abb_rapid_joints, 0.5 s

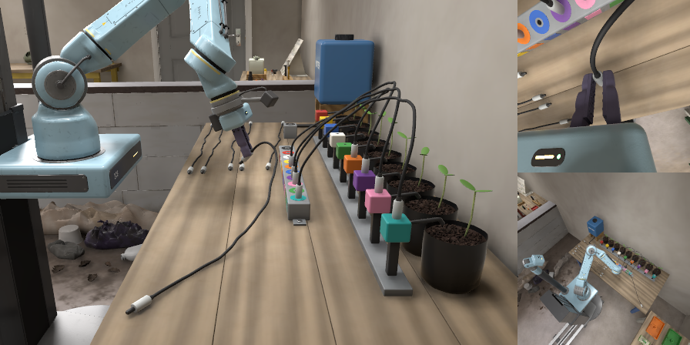R joints -24 50 -66 125 -73 -56 -76, 501 -176 107, 36 -7 -93, -19 -98 0, 11. Torso joints 494. Base. Camera 529 -1087 359, 0 95 -31, 100 0 -1
MoveAbsJ [-23.6,50.1,-66.2,125.3,-73.4,-56.2,-75.9], vmax, fine, tool0;
g_MoveTo 11.0;
Set_torso [494.3];
Set_base [0.0,0.0,0.0];

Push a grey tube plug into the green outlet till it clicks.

MoveAbsJ [-8.6,51.6,-54.1,128.8,-27.6,-78.5,-111.7], vmax, fine, tool0;
g_MoveTo 0.5;
